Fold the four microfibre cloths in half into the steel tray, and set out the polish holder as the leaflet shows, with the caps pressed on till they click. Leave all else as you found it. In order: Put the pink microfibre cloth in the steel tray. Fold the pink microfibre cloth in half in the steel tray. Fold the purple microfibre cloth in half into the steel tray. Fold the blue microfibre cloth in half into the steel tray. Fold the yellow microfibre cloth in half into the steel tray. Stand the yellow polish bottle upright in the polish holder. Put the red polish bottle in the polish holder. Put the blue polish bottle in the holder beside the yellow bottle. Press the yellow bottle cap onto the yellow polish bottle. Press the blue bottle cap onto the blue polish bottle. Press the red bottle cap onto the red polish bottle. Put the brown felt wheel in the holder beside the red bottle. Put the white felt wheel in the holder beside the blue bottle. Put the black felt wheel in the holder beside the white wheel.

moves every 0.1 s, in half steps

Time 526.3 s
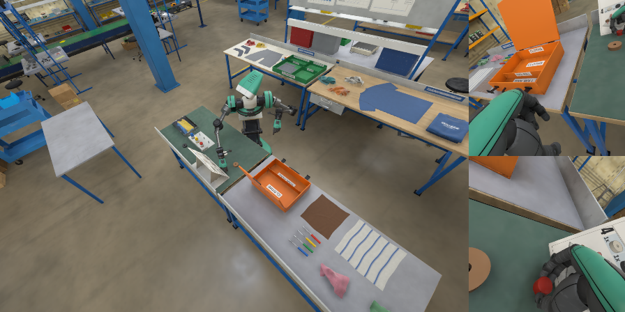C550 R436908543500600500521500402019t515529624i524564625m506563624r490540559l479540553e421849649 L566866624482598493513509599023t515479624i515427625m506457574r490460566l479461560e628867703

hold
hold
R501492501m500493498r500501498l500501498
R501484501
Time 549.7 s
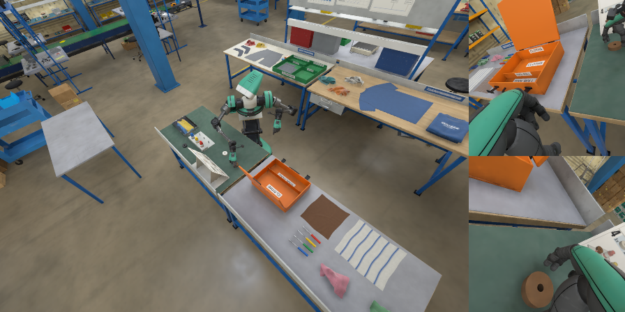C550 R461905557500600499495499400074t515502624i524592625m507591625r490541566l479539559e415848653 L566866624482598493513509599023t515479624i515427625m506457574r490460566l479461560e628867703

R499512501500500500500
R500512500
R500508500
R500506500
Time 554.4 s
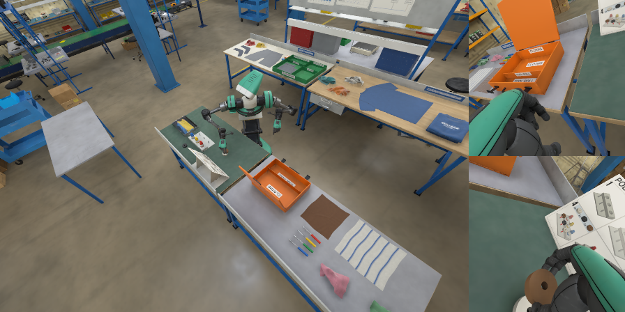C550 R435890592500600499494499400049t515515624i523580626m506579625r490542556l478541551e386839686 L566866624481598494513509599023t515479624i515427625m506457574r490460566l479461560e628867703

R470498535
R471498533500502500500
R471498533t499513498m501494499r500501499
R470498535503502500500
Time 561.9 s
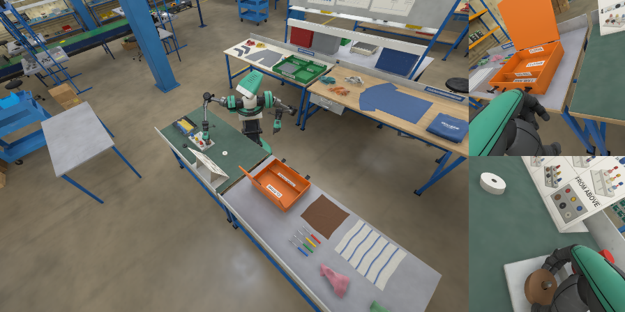C550 R382905642500600500489500401053t515513624i524581626m507581626r490543556l478541551e388825744 L566866624482598493513509599023t515479624i515427625m506457574r490460566l479461560e628867703

Rt500499500i500502500m500502500
Rt500498500i500502500m500502500
Rt500495500i500505500m500505500r500500501
Rt500491500i500508500m500508500r500499502l500499501
Rr500498506l501498505
Rr500499504l500499504
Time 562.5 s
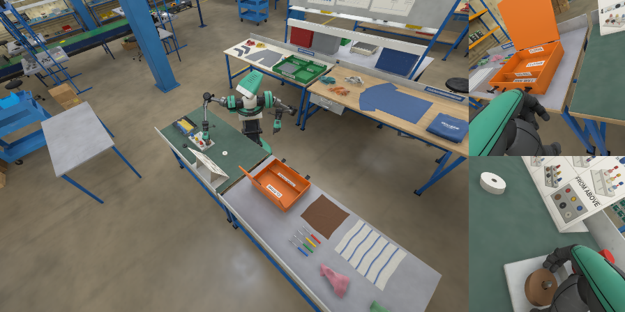C550 R382905642500600500489500401068t515506624i524589626m507588626r490542558l478540552e388825744 L566866624482598493513509599023t515479624i515427625m506457574r490460566l479461560e628867703

Rr500499503l500499503
Rr500498503l500500502
Rr500498504
R500494500l501500502
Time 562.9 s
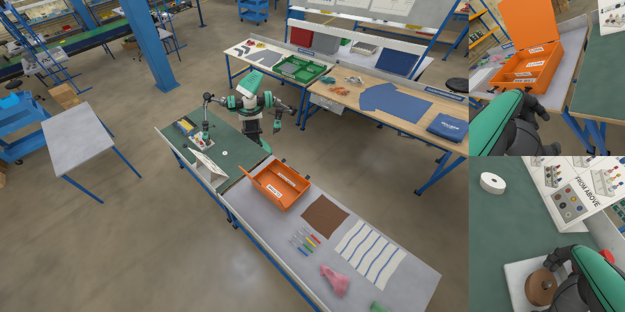C550 R382905642500600500489500401071t515504624i524590626m507589626r490539563l478540556e388825744 L566866624482598493513509599023t515479624i515427625m506457574r490460566l479461560e628867703

R501488501
R501480501r500501501l500500502
R500472500r500501501
R500468500l500500502
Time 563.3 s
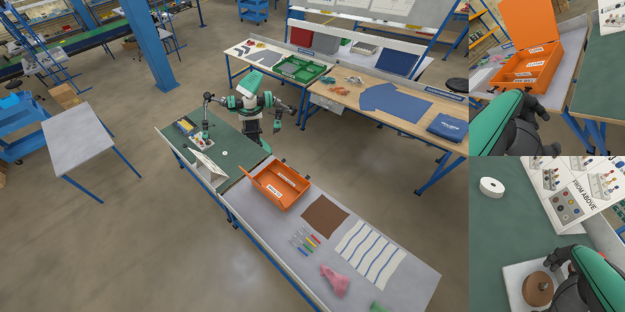C550 R382901642500600500489500401071t515504624i524590626m507589626r490540565l478540558e389824745 L566866624482598493513509599023t515479624i515427625m506457574r490460566l479461560e628867703

R501466501
R500468503
R501472501
R501482501
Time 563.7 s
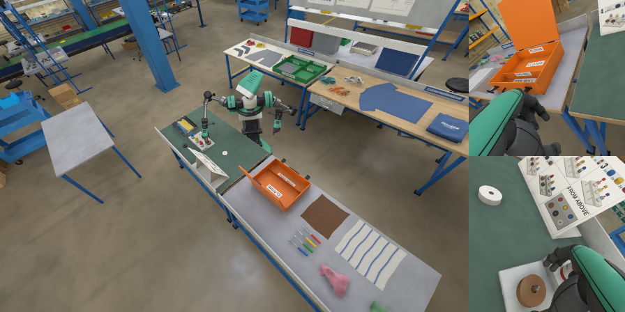C550 R383895643500600500489500401071t515504624i524590626m507589626r490540566l479539560e390823747 L566866624482598493513509599023t515479624i515427625m506457574r490460566l479461560e628867703

R501492501
hold
hold
R504498496t500499500i500501500m500502500
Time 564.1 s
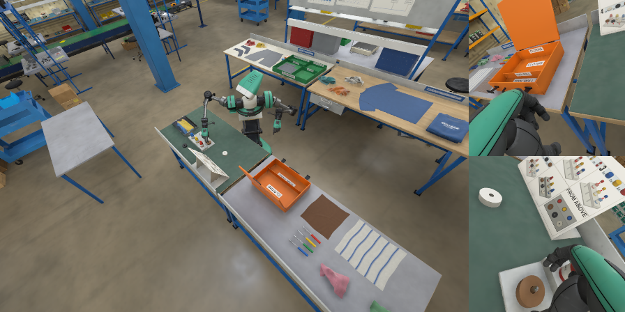C550 R383894643500600500489500401071t515504624i524590626m507589626r490540566l479539560e391823748 L566866624482598493513509599023t515479624i515427625m506457574r490460566l479461560e628867703

R510496493t500498500i500502500
R521490487
R528486482
R533486476
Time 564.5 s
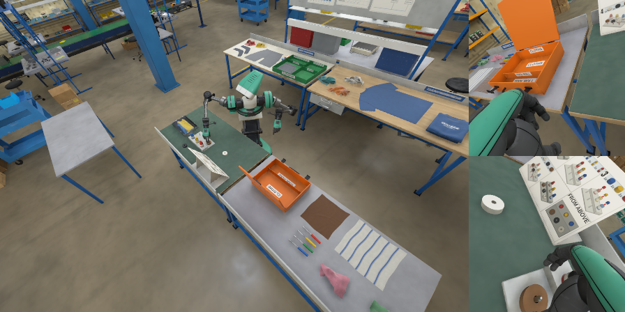C550 R387892639500600500489500401074t515502624i524591626m507591626r490540566l479539560e390823746 L566866624482598493513509599023t515479624i515427625m506457574r490460566l479461560e628867703

R535488475e488510481
R533492474
R533494474
R532498472
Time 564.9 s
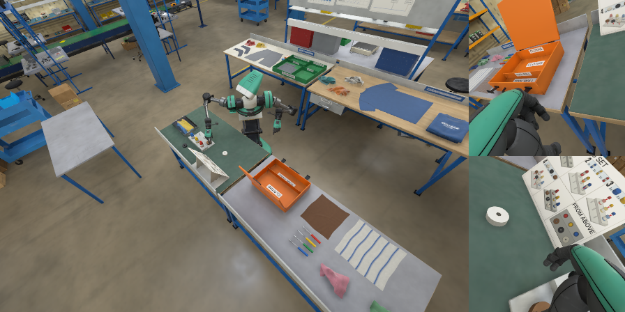C550 R395890634500600500489500401074t515502624i524592626m507591626r490540566l479539560e387825741 L566866624482598493513509599023t515479624i515427625m506457574r490460566l479461560e628867703

R533500471
R533500471
R532500469
R533500468
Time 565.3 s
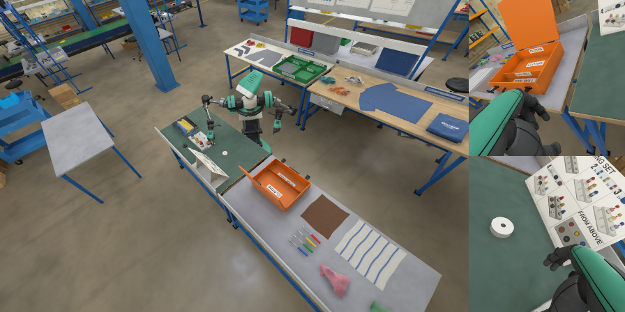C550 R402890627500600500489500401074t515502624i524592626m507591626r490540566l479539560e384826734 L566866624482598493513509599023t515479624i515427625m506457574r490460566l479461560e628867703

R533500468
R534500469
R533502468
R533502468
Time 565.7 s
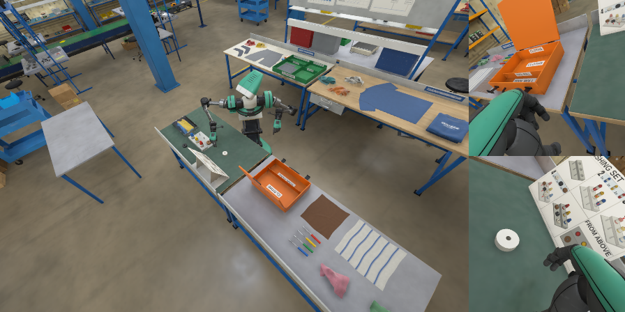C550 R409891620500600500489500401074t515502624i524592626m507591626r490540566l479539560e382828724 L566866624482598493513509599023t515479624i515427625m506457574r490460566l479461560e628867703

R533502468
R533502468
R533502468
R532502469
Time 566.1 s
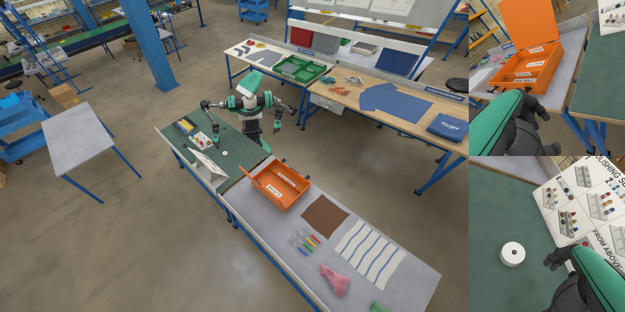C550 R416891613500600500489500401074t515502624i524592626m507591626r490540566l479539560e381831715 L566866624482598493513509599023t515479624i515427625m506457574r490460566l479461560e628867703

R529502469
R529504469
R529504469
R529504469
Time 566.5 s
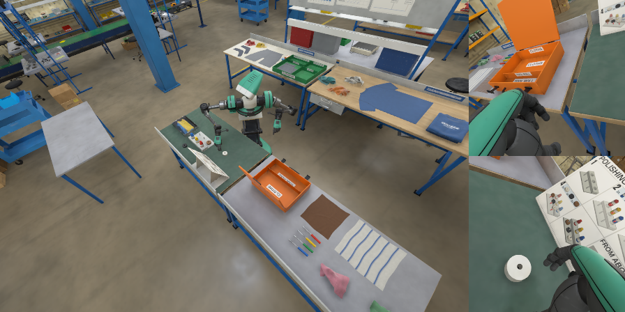C550 R423892607500600500489500401074t515502624i524592626m507591626r490540566l479539560e381834705 L566866624482598493513509599023t515479624i515427625m506457574r490460566l479461560e628867703

R527506471
R526506472
R525508474
R521516475
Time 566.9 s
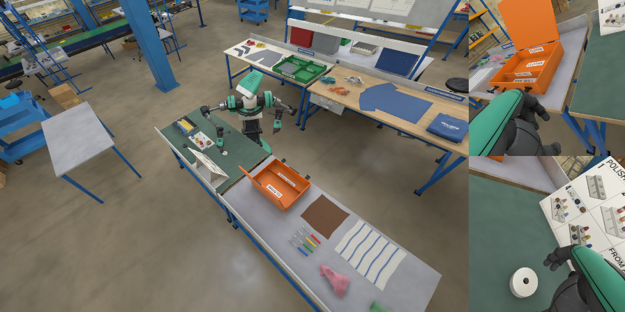C550 R428894601500600500489500401074t515502624i524592626m507591626r490540566l479539560e383837697 L566866624482598493513509599023t515479624i515427625m506457574r490460566l479461560e628867703

R518524478
R514522485
R510516490
hold
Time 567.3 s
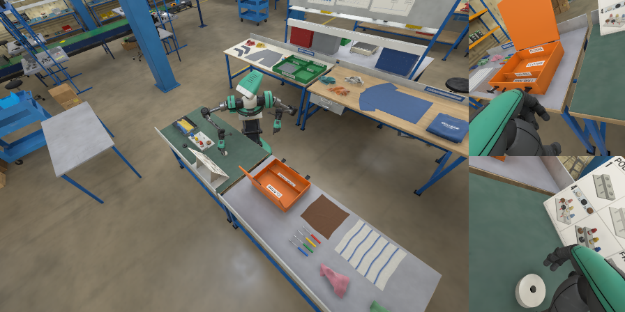C550 R431898598500600500489500401074t515502624i524592626m507591626r490540566l479539560e384839692 L566866624482598493513509599023t515479624i515427625m506457574r490460566l479461560e628867703

hold
hold
R500500500
R500504500501500499500
R500508500
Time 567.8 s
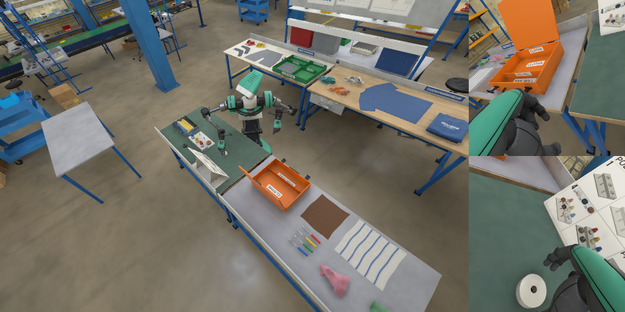C550 R431899598500600500489500401074t515502624i524592626m507591626r490540566l479539560e384839691 L566866624482598493513509599023t515479624i515427625m506457574r490460566l479461560e628867703

R501508501
R501510501
R500510500
R500512500
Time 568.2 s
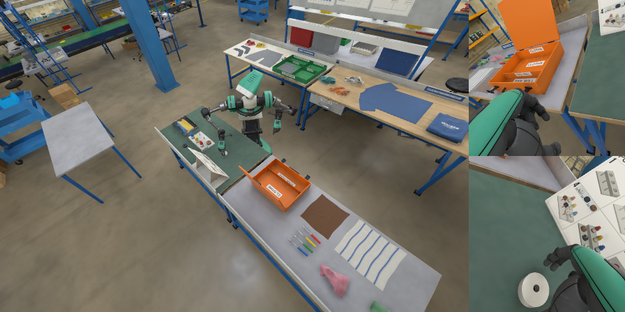C550 R431901598500600500489500401074t515502624i524592626m507591626r490540566l479539560e384839691 L566866624482598493513509599023t515479624i515427625m506457574r490460566l479461560e628867703

R500512500
R500512500
R500510500
R500510500
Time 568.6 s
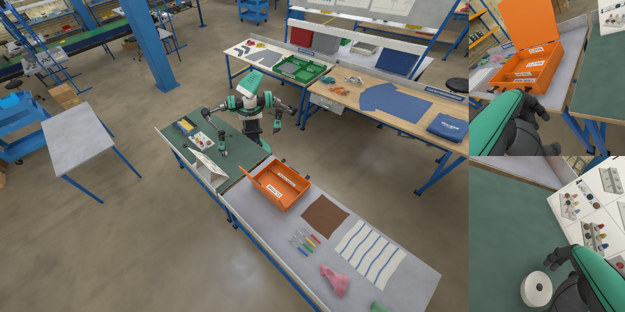C550 R431904598500600500489500401074t515502624i524592626m507591626r490540566l479539560e385840691 L566866624482598493513509599023t515479624i515427625m506457574r490460566l479461560e628867703

R500510500
R500510500
R501510501
R501510501
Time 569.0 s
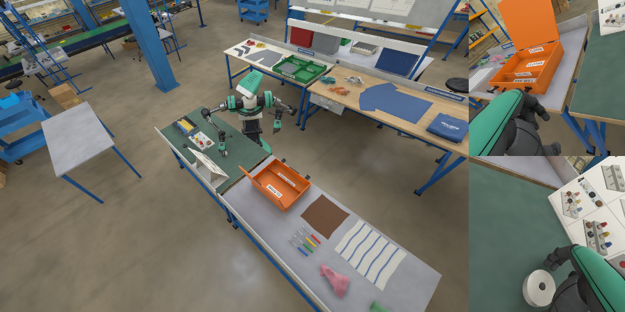C550 R431906598500600500489500401074t515502624i524592626m507591626r490540566l479539560e385841690 L566866624482598493513509599023t515479624i515427625m506457574r490460566l479461560e628867703

R500510500
R500506500
R500502500
hold
R500500500
hold
Rt500504500i500498500m499497500
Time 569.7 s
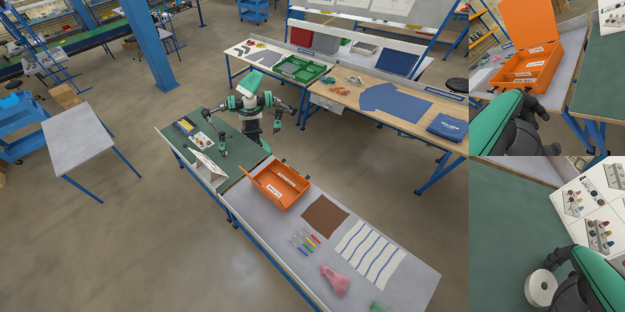C550 R431908597500600500489500401074t515502624i524592626m507591626r490540566l479539560e385841690 L566866624482598493513509599023t515479624i515427625m506457574r490460566l479461560e628867703

Rt500509500i500493500m499492500
Rt500513500i500489500m500488500
Rt500512500i500489500m500488500
Rt500504500i500490500m500495500
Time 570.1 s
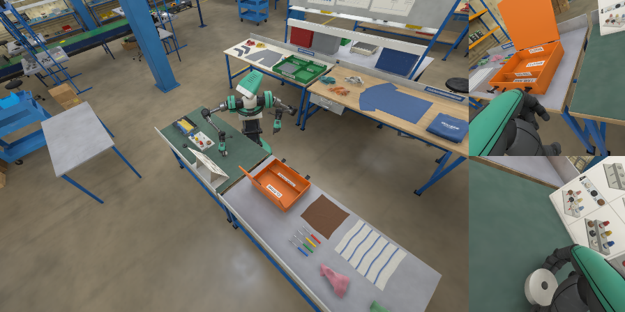C550 R431908597500600500489500401052t515513624i524581626m506580626r490540566l479539560e385841690 L566866624482598493513509599023t515479624i515427625m506457574r490460566l479461560e628867703

Rt500498500i500495500m500499500
Rt500502500i499500500m500498499
Rt501510499i499499499m500496498r500500498l500500498
Rt501515498i499497499m500494498r500500497
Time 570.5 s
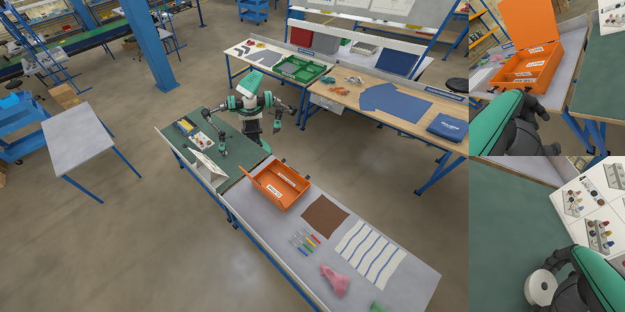C550 R431907597500600500489500401051t515513624i524579626m506578625r490540565l479539559e385841690 L566866624482598493513509599023t515479624i515427625m506457574r490460566l479461560e628867703

Ri500495499m500494499l501500497
Rt501513499i500493500m500492499r500500497
Rt500512499r500500497l501501498
Rl500500498
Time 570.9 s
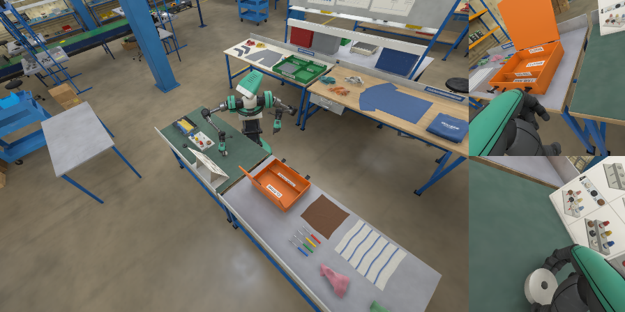C550 R431908597500600500489500401049t515514624i524579626m506578625r491540561l479540556e385841690 L566866624482598493513509599023t515479624i515427625m506457574r490460566l479461560e628867703

Rt500513498i499494499r500500497l500500498
hold
Rr500501497l500501498
hold
R500498500
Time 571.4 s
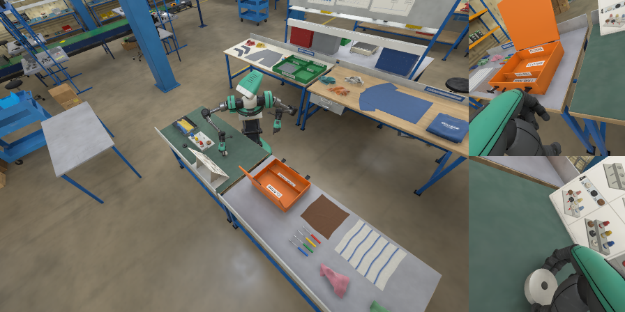C550 R431908597500600500489500401049t515514624i524579625m506578625r491541558l479541553e385841690 L566866624482598493513509599023t515479624i515427625m506457574r490460566l479461560e628867703

R500492500r499501499l500501498
R499484501
R499472504
R499462504499498501500r500501499
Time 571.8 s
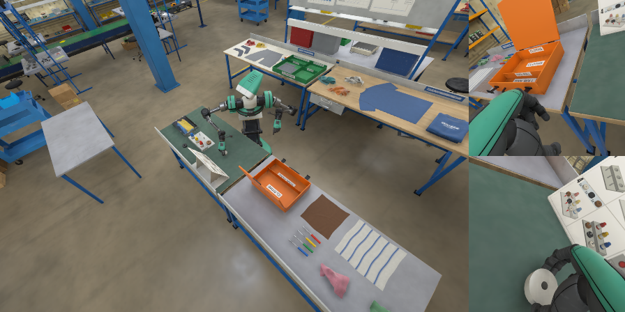C550 R431904598500600500489500401049t515514624i524579625m506578625r490541557l478542551e385840691 L566866624482598494513509599023t515479624i515427625m506457574r490460566l479461560e628867703

R497458506
R493458510
R491460516
R488462522
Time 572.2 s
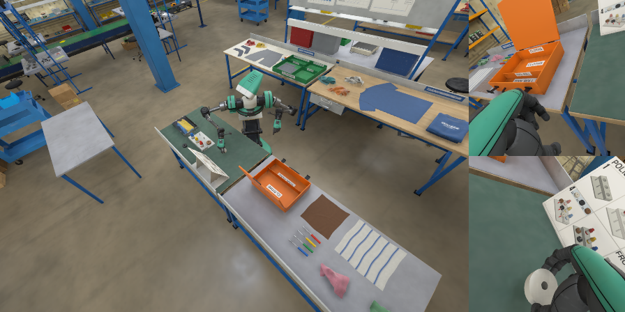C550 R430896600500600500490500401049t515514624i524579625m506578625r490542556l478542551e383838694 L566866624482598493513509599023t515479624i515427625m506457574r490460566l479461560e628867703

R485464527
R485468527
R488478522
R492486514
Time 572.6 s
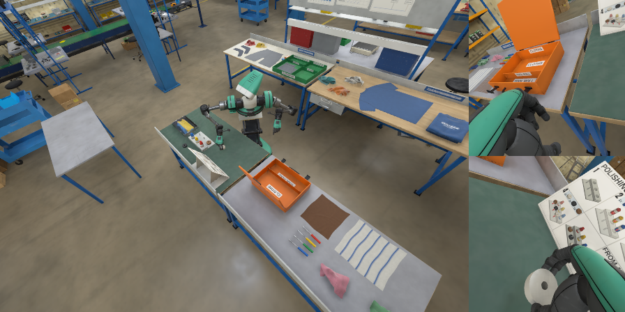C550 R427889605500600499490499401049t515514624i524579625m506578625r490542556l478542551e382835701 L566866624482598493513509599023t515479624i515427625m506457574r490460566l479461560e628867703

hold
R497498503
hold
hold
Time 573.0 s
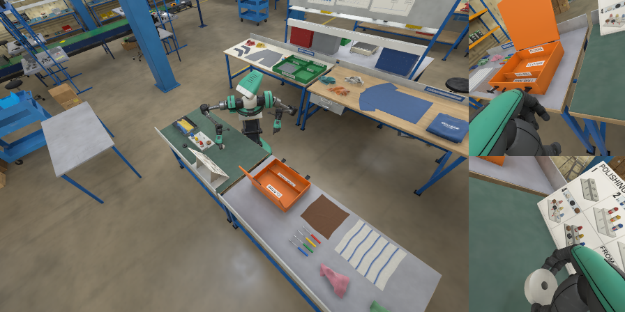C550 R426888606500600500490500401049t515514624i524579625m506578625r490542556l478542551e382834702 L566866624482598493513509599023t515479624i515427625m506457574r490460566l479461560e628867703

hold
B495496500
B488490500
B479483500
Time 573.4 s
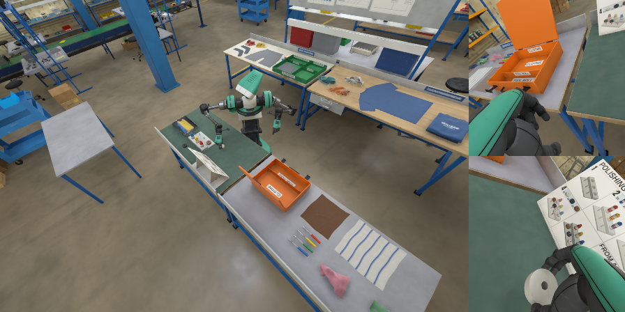C550 R424889608500600500490500401049t515514624i524579625m506578625r490542556l478542551e380834704 L563867626481598494513509599023t515479624i515427625m506457574r490460566l479461560e626867705

B471478499
B465473499
R499498504 B462470499
B460468499
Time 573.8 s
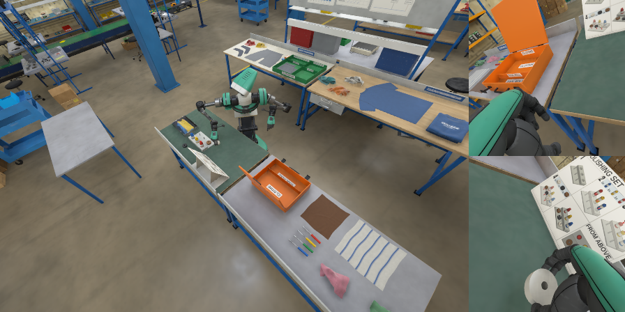C550 R410888624500600500489500401049t515514624i524579625m506578625r490542556l478542551e368834718 L550866641481598494513509599023t515479624i515427625m506457574r490460566l479461560e614867718

B460469499
B463471499
B468475500
B474480500
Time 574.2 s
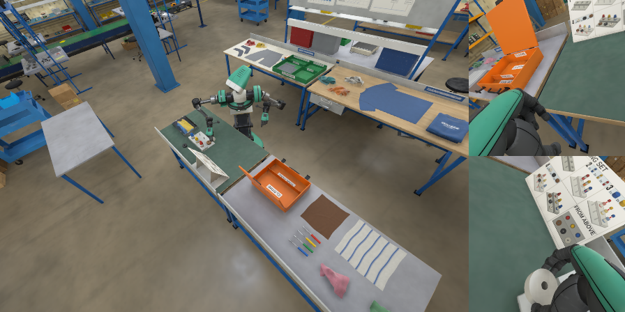C550 R397888639500600500489500401049t515514624i524579625m506578625r490542556l478542551e354834733 L536866656482598493513509599023t515479624i515427625m506457574r490460566l479461560e601867733

R504500496 B482486500
B491493499
hold
hold
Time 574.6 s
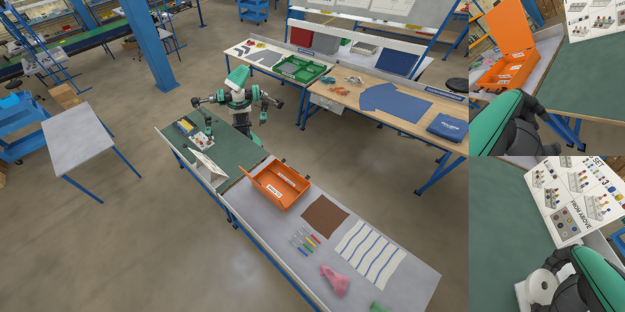C550 R394888642500600500489500401049t515514624i524579625m506578625r490542556l478542551e350834738 L533866659482598493514509599023t515479624i515427625m506457574r490460566l479461560e596867738

hold
hold
hold
hold
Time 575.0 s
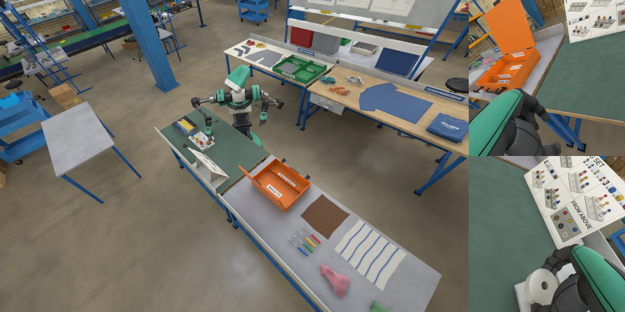C550 R394888642500600500489500401049t515514624i524579625m506578625r490542556l478542551e350834738 L533866659482598494514509599023t515479624i515427625m506457574r490460566l479461560e597867738

hold
hold
R496498504
R490498510t499514499i500495500r500501500
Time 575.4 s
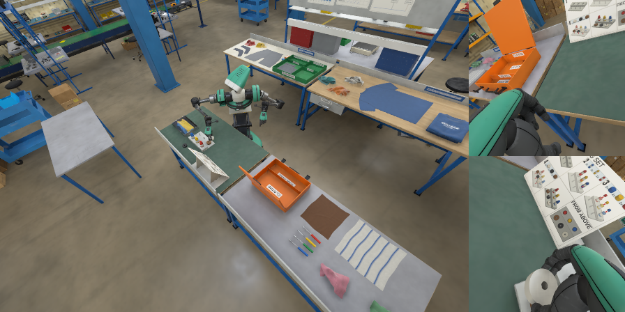C550 R393888642500600500489500401049t515514624i524579625m506578625r490542556l478542551e350834739 L534866659481598494514509599023t515479624i515427625m506457574r490460566l479461560e597867738

R485498519
R480500525
R476500529
R474500531
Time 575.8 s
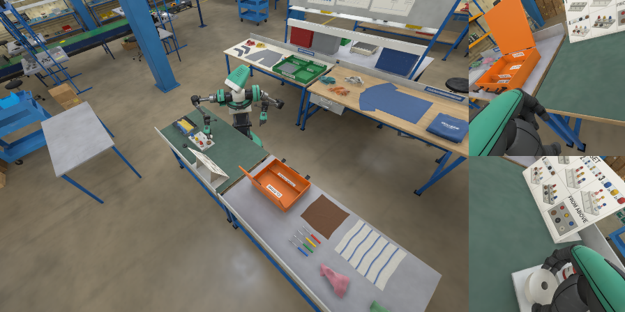C550 R389888648500600500489500401049t514514625i524579626m506578625r490543556l478542551e350832745 L534866659481598494514509599023t515479624i515427625m506457574r490460566l479461560e597867738

R473498529
R473498529
R474498531
R474500531t501513498i499494499
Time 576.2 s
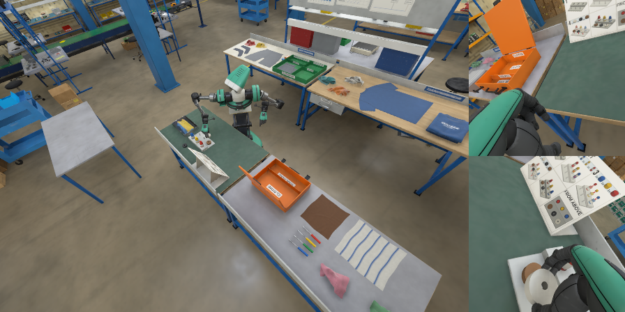C550 R383888654500600500489500401049t514514625i524579626m506578625r490543556l478542551e350829754 L534866659481598494514509599023t515479624i515427625m506457574r490460566l479461560e597867738

R473500529
R473500529
R473500529
R474500528
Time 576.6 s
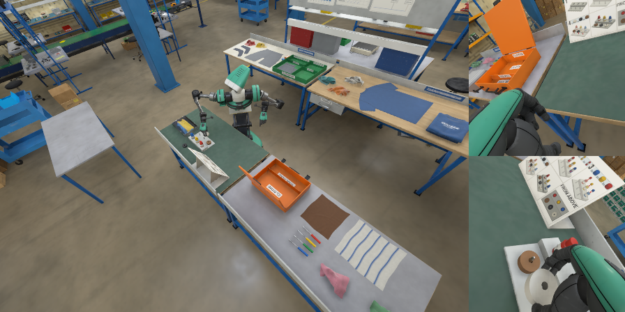C550 R377888660500600500489500401049t514514624i524578625m506578625r490543556l478542551e351825763 L534866659481598494514509599023t515479624i515427625m506457574r490460566l479461560e597867738

R474498528
R471500528
R468500528e512494534
R467500527e512496534
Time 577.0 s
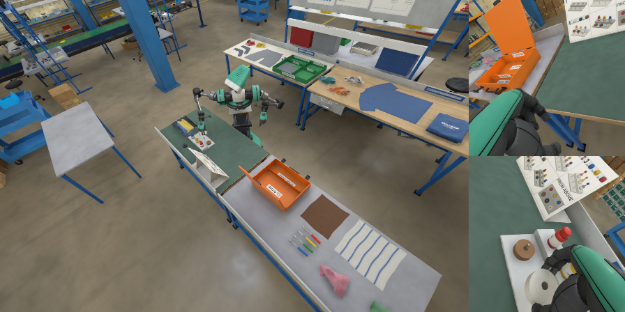C550 R371888666500600500489500401049t514514624i524578625m506578625r490543556l478542551e354823771 L534866659481598494514509599023t515479624i515427625m506457574r490460566l479461560e597867738

R465500525t502514498e512494531
R465502525
R464502524
R464502524
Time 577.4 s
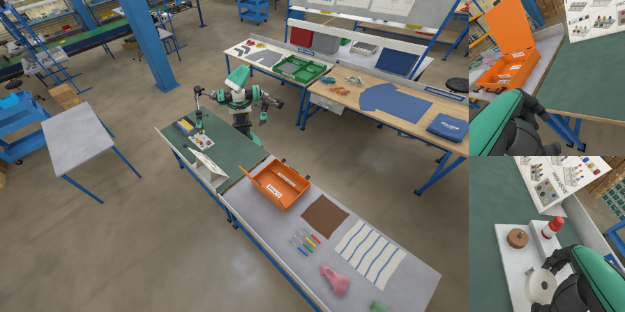C550 R363889671500600500489500401049t515514624i524579625m506578625r490543556l478542551e356821777 L534866659481598494514509599023t515479624i515427625m506457574r490460566l479461560e597867738

R464504521
R467504518
R468504517
R468506517
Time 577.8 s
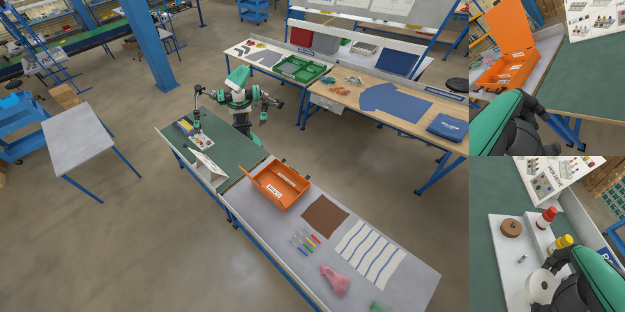C550 R356890675500600500489500401049t515514624i524579625m506578625r490543556l478542551e358820781 L534866659481598494514509599023t515479624i515427625m506457574r490460566l479461560e597867738

R472510515
R476512511
R483514506
R489512503
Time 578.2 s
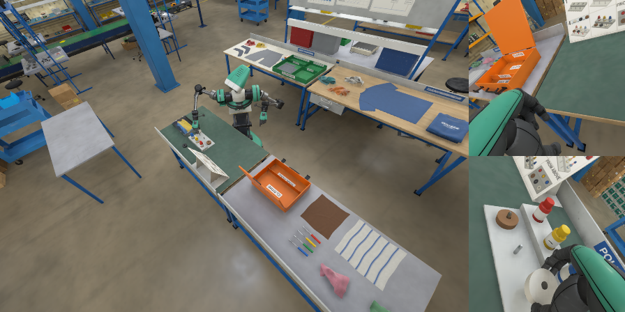C550 R351893677500600500489500401049t515514624i524579625m506578625r490543556l478542551e359820782 L534866659481598494514509599023t515479624i515427625m506457574r490460566l479461560e597867738

R496506502
hold
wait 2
R499502501
R499504501
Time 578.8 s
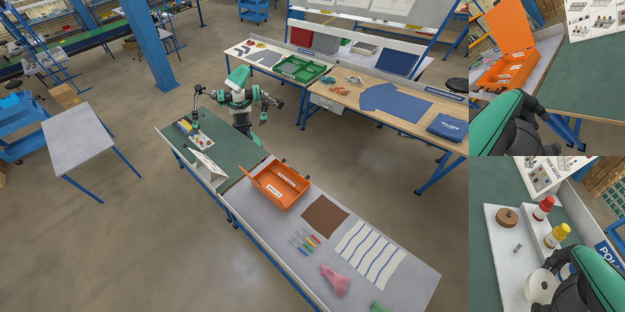C550 R351893678500600500489500401049t515514624i524579625m506578625r490543556l478542551e359820782 L534866659481598494514509599023t515479624i515427625m506457574r490460566l479461560e597867738

R500506503
R500506503
R499504501
R500504500
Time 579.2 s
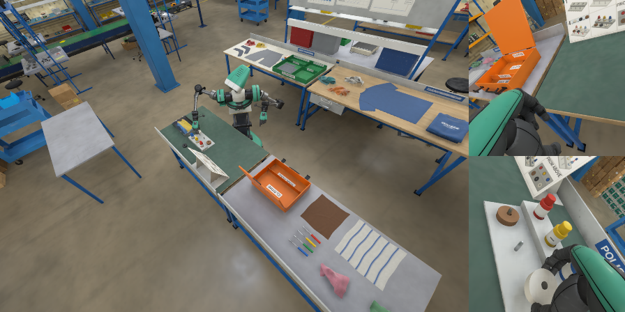C550 R351895678500600500489500401049t515514624i524579625m506578625r490543556l478542551e359820782 L534866659481598494514509599023t515479624i515427625m506457574r490460566l479461560e597867738

R500506500e499508499
R500508500
R500508500
R500508500
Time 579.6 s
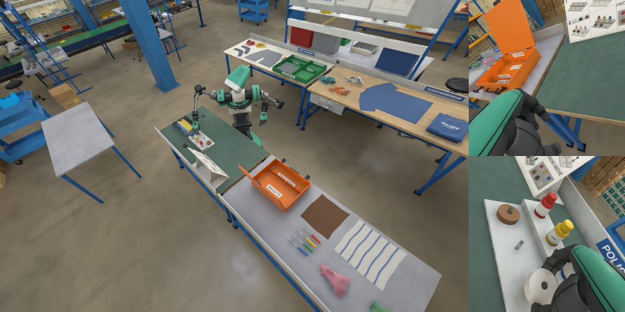C550 R351896678500600500489500401049t515514624i524579625m506578625r490543556l478542551e359821782 L534866659481598494514509599023t515479624i515427625m506457574r490460566l479461560e597867738

R500508500t500513498
R500508500
R500508500
R500506500
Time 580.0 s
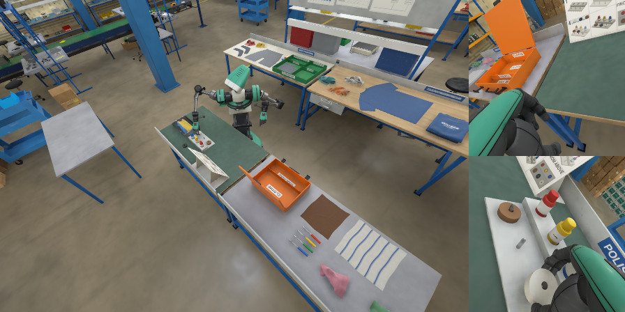C550 R351898678500600500489500401049t515514624i524579625m506578625r490543556l478542551e358821781 L534866659481598494514509599023t515479624i515427625m506457574r490460566l479461560e597867738

R500506500
R500508500
R500508500
R499508501
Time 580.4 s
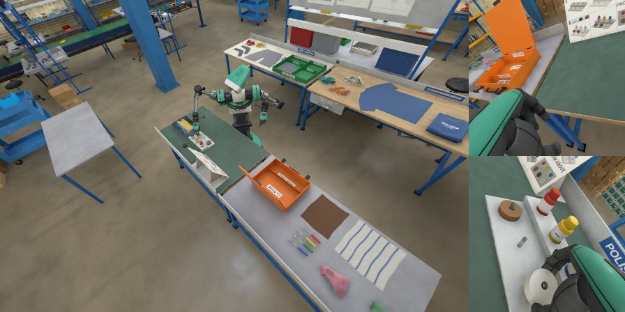C550 R351900678500600500489500401049t515514624i524579625m506578625r490543556l478542551e358821780 L534866659481598494514509599023t515479624i515427625m506457574r490460566l479461560e597867738

R499508501
R500508500
R500508500
R501508501
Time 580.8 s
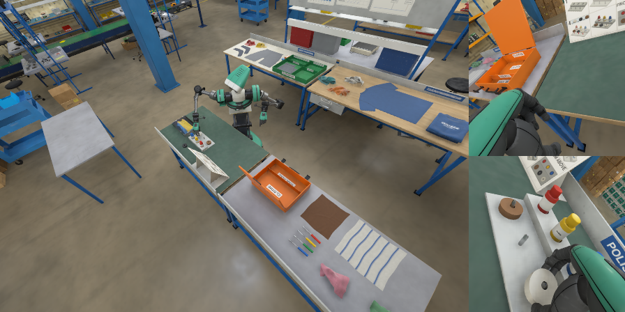C550 R350902678500600500489500401049t515514624i524579625m506578625r490543556l478542551e358821780 L534866659481598494514509599023t515479624i515427625m506457574r490460566l479461560e597867738

R501508501
R501508499
R500508500
R500508500
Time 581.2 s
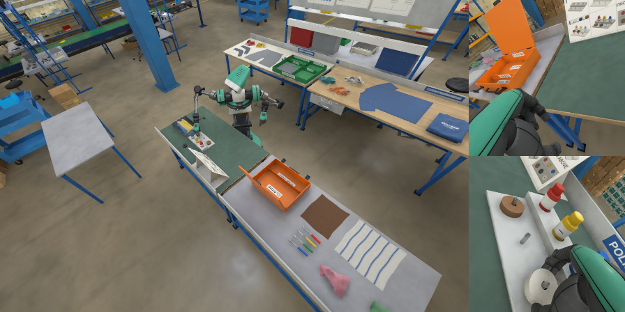C550 R351904678500600500489500401049t515514624i524579625m506578625r490543556l478542551e357821779 L534866659481598494514509599023t515479624i515427625m506457574r490460566l479461560e597867738

R500508500
R500508500
R500508500
R500506500
